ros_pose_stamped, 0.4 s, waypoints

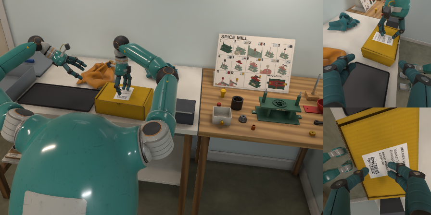R 579 8 918, -7 1 -100, 96 -26 -7, 42, tips 0 -27 146, 12 32 147, -12 32 147. L 594 216 987, 15 -77 -62, -97 -24 6, 100, tips 0 59 146, 12 -58 147, -12 -58 147. Base. Camera -647 -346 1702, 81 11 -57, 15 -99 3
right_pose: {position: {x: 0.5786, y: 0.0084, z: 0.9175}, orientation: {x: -0.792, y: -0.609, z: 0.024, w: 0.024}}
right_gripper: {position: 0.0423}
right_thumb: {thumb_x: 0.0000, thumb_y: -0.0275, thumb_z: 0.1456}
right_index: {index_x: 0.0115, index_y: 0.0318, index_z: 0.1471}
right_middle: {middle_x: -0.0115, middle_y: 0.0320, middle_z: 0.1472}
left_pose: {position: {x: 0.5940, y: 0.2156, z: 0.9873}, orientation: {x: 0.715, y: -0.546, z: 0.328, w: 0.290}}
left_gripper: {position: 0.0997}
left_thumb: {thumb_x: 0.0000, thumb_y: 0.0589, thumb_z: 0.1457}
left_index: {index_x: 0.0115, index_y: -0.0580, index_z: 0.1468}
left_middle: {middle_x: -0.0115, middle_y: -0.0578, middle_z: 0.1471}
base: {forward: 0.0000, left: 0.0000, turn_left: 0.000}

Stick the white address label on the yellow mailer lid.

right_pose: {position: {x: 0.5987, y: 0.0094, z: 0.9154}, orientation: {x: -0.873, y: -0.487, z: 0.017, w: 0.011}}
right_gripper: {position: 0.0226}
right_thumb: {thumb_x: 0.0000, thumb_y: -0.0193, thumb_z: 0.1451}
right_index: {index_x: 0.0115, index_y: 0.0209, index_z: 0.1471}
right_middle: {middle_x: -0.0115, middle_y: 0.0196, middle_z: 0.1467}
left_pose: {position: {x: 0.5940, y: 0.2156, z: 0.9872}, orientation: {x: 0.715, y: -0.546, z: 0.328, w: 0.289}}
left_gripper: {position: 0.1002}
left_thumb: {thumb_x: 0.0000, thumb_y: 0.0583, thumb_z: 0.1458}
left_index: {index_x: 0.0115, index_y: -0.0583, index_z: 0.1467}
left_middle: {middle_x: -0.0115, middle_y: -0.0573, middle_z: 0.1470}
